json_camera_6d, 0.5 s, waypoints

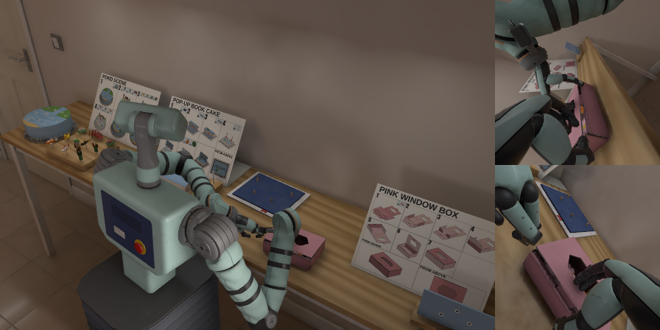R 138 279 1571, -1 86 51, 34 -47 81, 53, tips 13 7 105, 18 72 105, 3 72 105. L 22 251 1601, 30 61 73, -93 2 36, 9, tips 15 -24 91, 15 -55 92, 6 -36 63. Base. Camera 2043, -1 -83 -56
{"right": {"position": [0.138, 0.279, 1.571], "rotation": [-0.939, -0.185, 0.289, 0.343, -0.471, 0.813], "gripper": 0.053, "thumb": [0.013, 0.007, 0.105], "index": [0.018, 0.072, 0.105], "middle": [0.003, 0.072, 0.105]}, "left": {"position": [0.022, 0.251, 1.601], "rotation": [-0.211, 0.789, -0.576, -0.931, 0.017, 0.364], "gripper": 0.009, "thumb": [0.015, -0.024, 0.091], "index": [0.015, -0.055, 0.092], "middle": [0.006, -0.036, 0.063]}, "base": [0.000, 0.000, 0.000]}

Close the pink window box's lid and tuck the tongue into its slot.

{"right": {"position": [0.137, 0.291, 1.578], "rotation": [-0.939, -0.186, 0.289, 0.343, -0.469, 0.814], "gripper": 0.053, "thumb": [0.013, 0.006, 0.105], "index": [0.018, 0.072, 0.105], "middle": [0.003, 0.072, 0.105]}, "left": {"position": [0.021, 0.251, 1.601], "rotation": [-0.211, 0.789, -0.577, -0.931, 0.017, 0.364], "gripper": 0.008, "thumb": [0.015, -0.024, 0.091], "index": [0.015, -0.054, 0.091], "middle": [0.006, -0.036, 0.063]}, "base": [0.000, 0.000, 0.000]}
